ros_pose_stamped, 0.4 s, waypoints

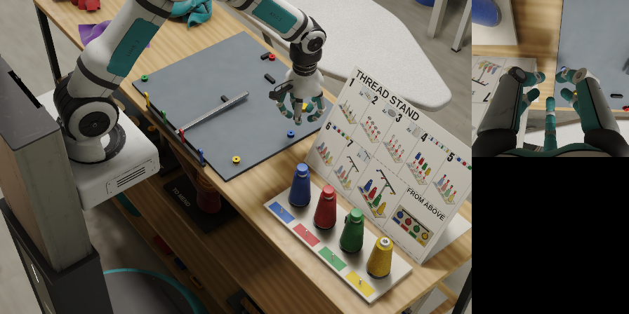R 584 -116 980, 0 -1 -100, 78 62 0, 40, tips 0 -28 147, 26 -8 146, 16 22 147, -16 23 146, -27 -9 146. Base. Camera -344 -1069 2259, 41 54 -74, 80 -60 0
pose: {position: {x: 0.5842, y: -0.1162, z: 0.9803}, orientation: {x: 0.435, y: 0.901, z: -0.003, w: 0.000}}
gripper: {position: 0.0398}
thumb: {thumb_x: 0.0000, thumb_y: -0.0280, thumb_z: 0.1465}
index: {index_x: 0.0263, index_y: -0.0085, index_z: 0.1464}
middle: {middle_x: 0.0160, middle_y: 0.0224, middle_z: 0.1468}
ring: {ring_x: -0.0164, ring_y: 0.0228, ring_z: 0.1462}
little: {little_x: -0.0269, little_y: -0.0089, little_z: 0.1463}
base: {forward: 0.0000, left: 0.0000, turn_left: 0.000}

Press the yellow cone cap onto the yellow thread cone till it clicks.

pose: {position: {x: 0.6866, y: -0.0142, z: 0.9205}, orientation: {x: 0.439, y: 0.899, z: 0.001, w: 0.000}}
thumb: {thumb_x: 0.0000, thumb_y: -0.0281, thumb_z: 0.1465}
index: {index_x: 0.0258, index_y: -0.0085, index_z: 0.1464}
middle: {middle_x: 0.0154, middle_y: 0.0216, middle_z: 0.1469}
ring: {ring_x: -0.0164, ring_y: 0.0230, ring_z: 0.1461}
little: {little_x: -0.0262, little_y: -0.0087, little_z: 0.1462}
base: {forward: 0.0000, left: 0.0002, turn_left: 0.000}
